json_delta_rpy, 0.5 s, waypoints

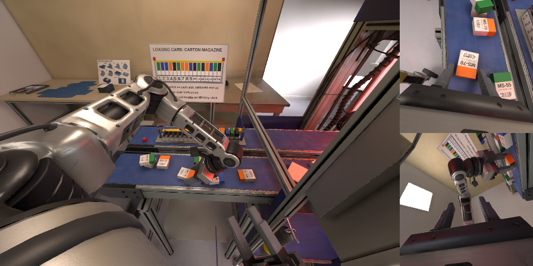R 252 43 1055, 47 84 26, -24 40 -88, 57. L 344 262 920, -19 61 -77, 96 29 0, 56. Base. Head 36 38. Camera 110 51 1372, 64 46 -61, 59 -81 0

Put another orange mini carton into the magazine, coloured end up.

{"right": {"position": {"x": 0.0, "y": -0.1, "z": 0.0}}, "left": {"position": {"x": -0.5, "y": 1.2, "z": -2.2}, "rotation": {"roll": -0.1, "pitch": 0.0, "yaw": 0.0}, "grip": 0.35}, "base": {"forward": -0.2, "left": 0.0, "turn_left": 0.0}, "head": {"pan": -0.1, "tilt": 0.0}}
